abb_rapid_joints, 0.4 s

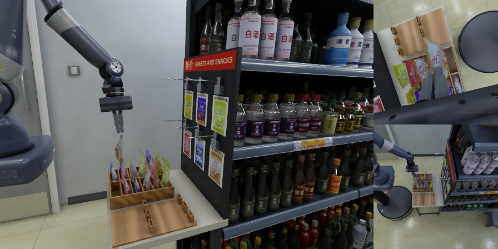R joints -10 24 111 -23 46 -63, 411 -5 1012, 8 -28 -96, -100 0 -8, 2. Torso joints 583. Camera 370 -758 1203, 37 90 -22, 93 -37 3
MoveAbsJ [-9.6,23.7,110.7,-23.5,46.0,-63.4], vmax, fine, tool0;
g_MoveTo 1.9;
Set_torso [582.6];

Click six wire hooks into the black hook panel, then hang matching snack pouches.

MoveAbsJ [1.7,30.3,100.1,-22.5,46.5,-75.9], vmax, fine, tool0;
g_MoveTo 0.0;
